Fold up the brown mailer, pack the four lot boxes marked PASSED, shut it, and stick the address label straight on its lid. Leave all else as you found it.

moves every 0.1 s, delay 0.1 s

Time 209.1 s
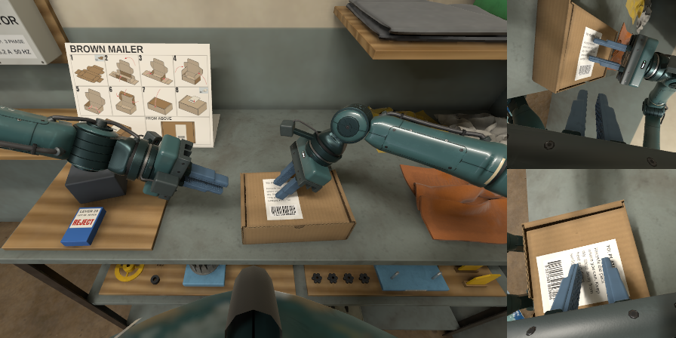C545 R511610339446584500494497600028e600561295 L483589326585552509552414503013e389514287 E500546

R500491490
R501492483
R502499480
R501505481
R501510488
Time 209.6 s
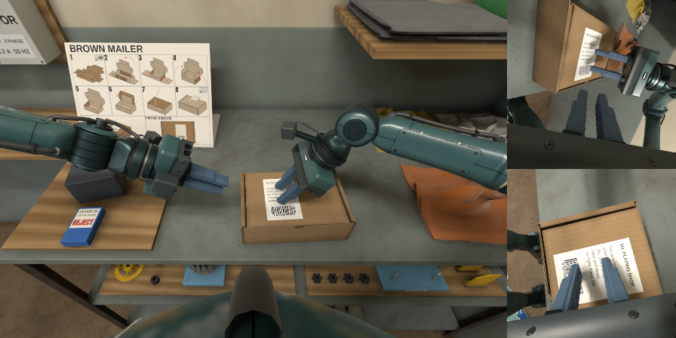C545 R512608332447585500495497600028e604560292 L483589325585552509552414503013e389513287 E500546

R500512494
R500511499
R500511500
hold
hold
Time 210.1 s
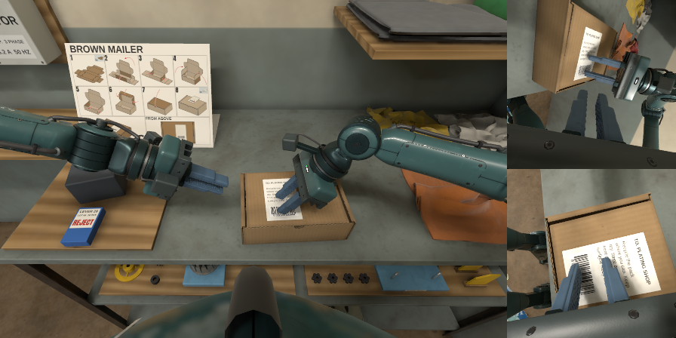C545 R512610330446584500494496600028e605561292 L483589326585552509552414503013e389514287 E500546

hold
R499503500
R498495499
R492492499
R487493500e492494509
R485500499e491499508
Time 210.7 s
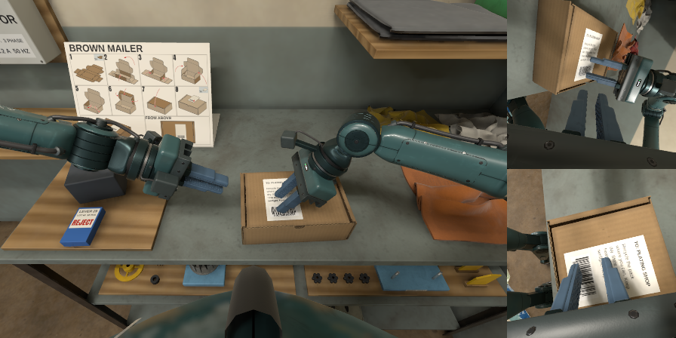C545 R509608329447585500494497600028e603560293 L483589325585552509552414503013e389513287 E500546

R487504500e492502506
R492508500
R497510500
R500510500
hold
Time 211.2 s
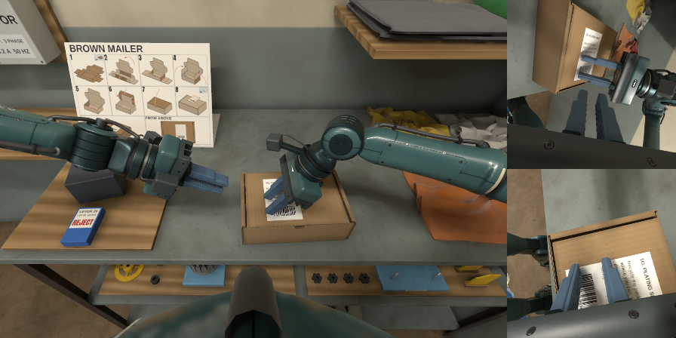C545 R505610329447585500494496600028e600561295 L483589325585552509552414503013e389513287 E500546

R500502500
R500495502
R500491509
R499491516
R499498520
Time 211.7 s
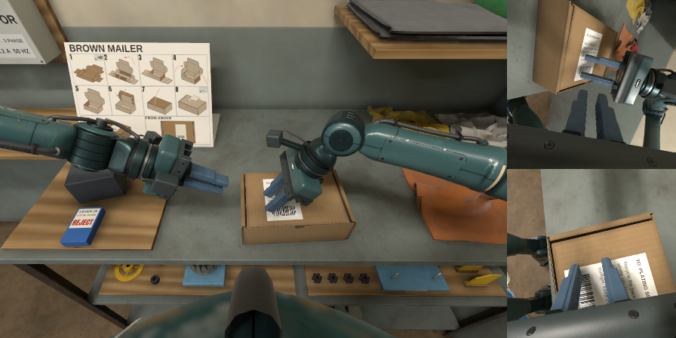C545 R505608332447585500494497600028e599560296 L483589325585552509552414503013e389513287 E500546

R499503520
R499508512
R500512505
R500512501
hold
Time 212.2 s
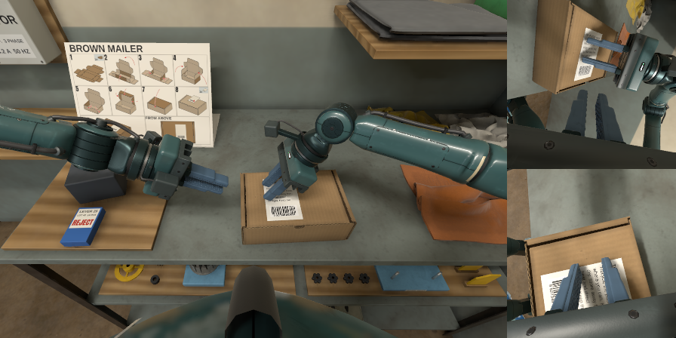C545 R504610339447585500494497600028e596562298 L483589326585552509552414503013e389513287 E500546

R501502500
R504495500
R513492501
R521492501
R526498501
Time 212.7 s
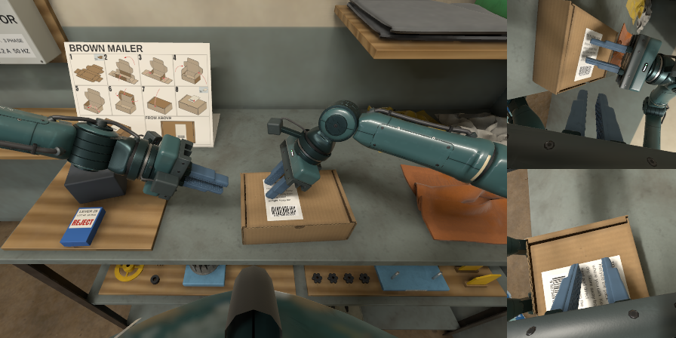C545 R508608339447585500494497600028e599560296 L483589325585552509552414503013e389513287 E500546

R525503501e516497488
R517509501e510499492
R506512500
R501512500
hold
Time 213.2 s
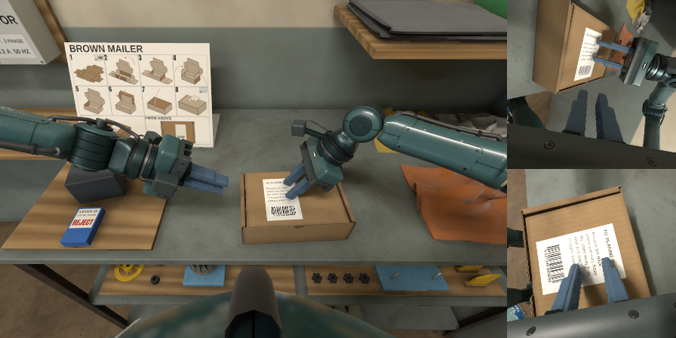C545 R517610339447585500494496600028e604560293 L483589326585552509552414503013e389513287 E500546

R500503499
R500495498
R500492490
R500492483
R501499480
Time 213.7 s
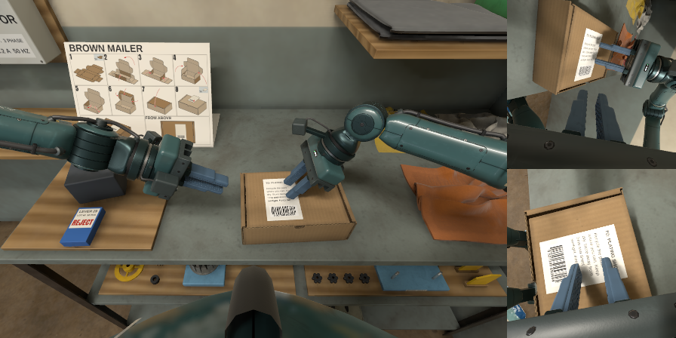C546 R517608336447585500494497600028e606559291 L483589325585552509552414503013e389513287 E500546

R501504481
R501510488
R500513495
R500511499
R500510500
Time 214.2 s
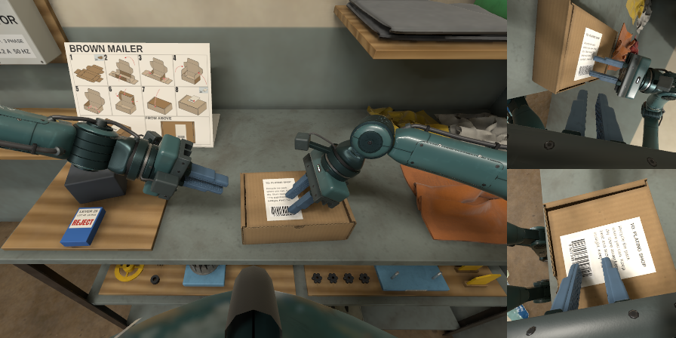C545 R517610330447585500494496600028e608561288 L483589325585552509552414503013e389513287 E500546

hold
hold
R501498500499500499532 L492494501500500500540
R504486500 L486490501500500500540
R515476502e510484495 L490492500500500500540
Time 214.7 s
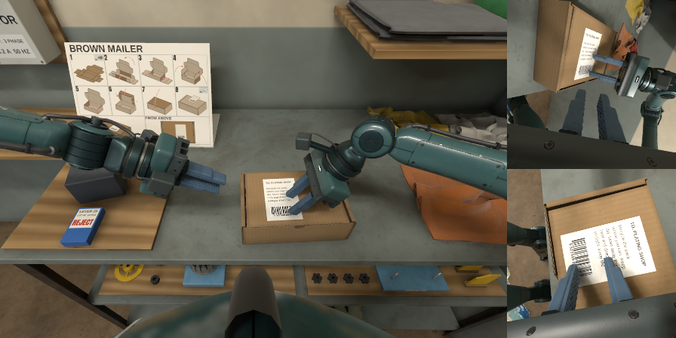C546 R518608329447585499494497600042e609560288 L480587325585552509552414503027e386513283 E500546

R528474504 L497497498500500500540
R537478505 L500500500499500500535
R540481506
R542482506 L500500500
R539483505
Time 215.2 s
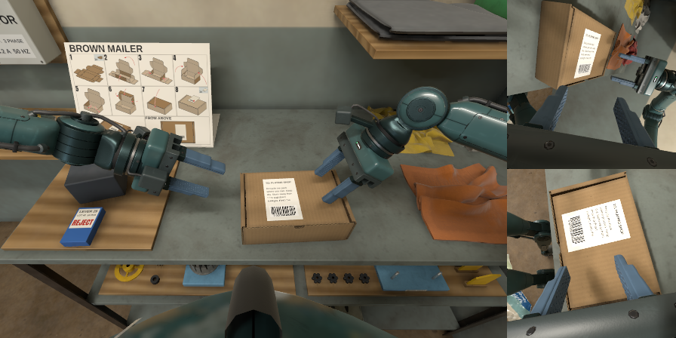C546 R537596332447585500495497600060e618552279 L480586325585552509552414503070e386513283 E500546

R524490503
R508497501
hold
hold
hold
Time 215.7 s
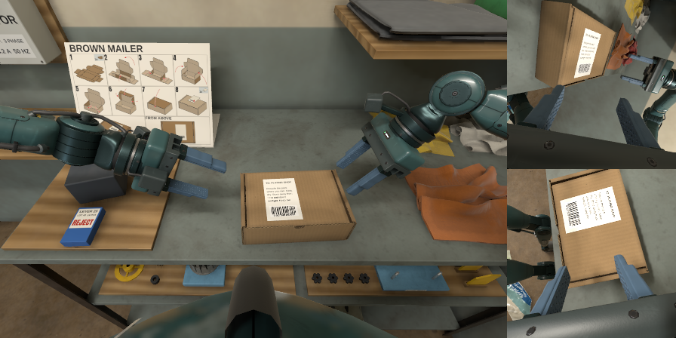C545 R543593333447585500494497600060e620551276 L480586325585552509552414503071e386513283 E500546

hold
R500500500 L500500499
hold
hold
L500499500
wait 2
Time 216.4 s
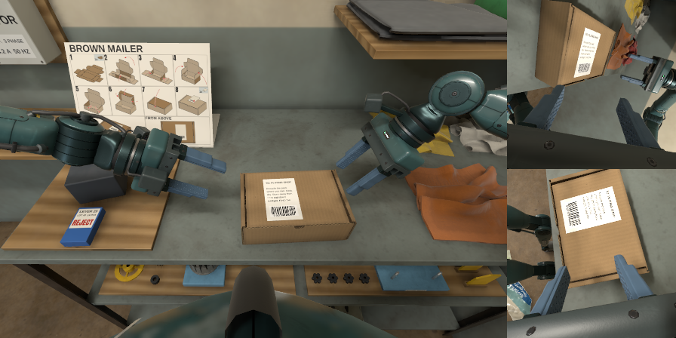C545 R543593333447585500494497600060e620551276 L480586325585552509552414503071e385513283 E500546

hold
hold
hold
hold
hold
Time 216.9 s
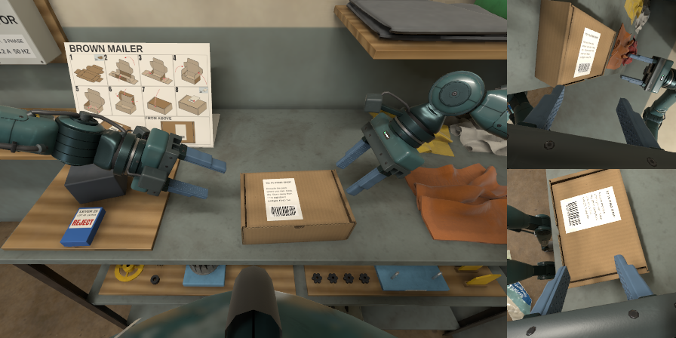C545 R543593333447585500494497600060e620551276 L480586325585552509552414503071e385513283 E500546

hold
hold
hold
hold
hold
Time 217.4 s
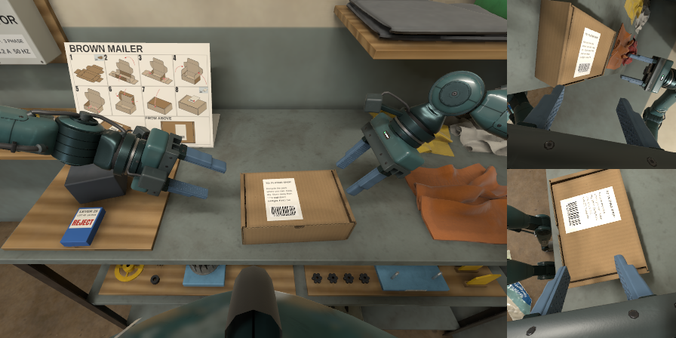C545 R543593333447585500494497600060e620551276 L480586325585552509552414503071e385513283 E500546

done
